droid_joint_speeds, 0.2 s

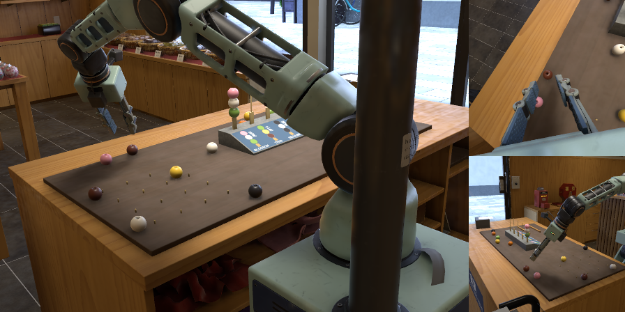R joints -22 54 -25 58 -11 51 64, 773 1 109, 39 -42 -82, -74 -67 0, 41. Torso joints 300. Base. Camera -352 532 468, 74 -58 -35, -63 -77 -5

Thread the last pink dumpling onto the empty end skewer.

[-0.14, 0.26, 0.04, -0.21, -0.04, -0.07, 0.05, 0.70, 0.000, 0.000, 0.000, 0.00]
